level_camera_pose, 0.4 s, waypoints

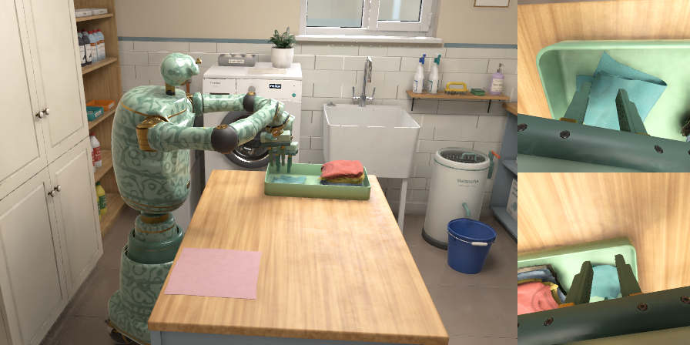R 81 629 1743, 11 99 3, -99 10 7, 32. L 116 726 1930, 1 100 -3, 95 -1 -32, 36. Base. Camera 778, 0 36 93, 100 -1 0
R520657686511599503401510507032 L529682732501600497595499468036 B500500500

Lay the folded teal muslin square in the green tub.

L528689732501600499593499464036
